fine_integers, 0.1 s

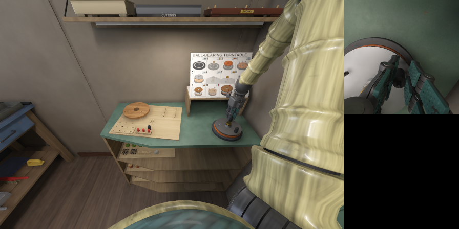R 509 -705 81, 0 1 -100, -31 -95 -1, 20. Camera 126 -40 614, 69 -36 -63, -46 -89 0
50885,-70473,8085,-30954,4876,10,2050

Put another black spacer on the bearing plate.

50902,-70535,7924,-30976,4879,-115,3579
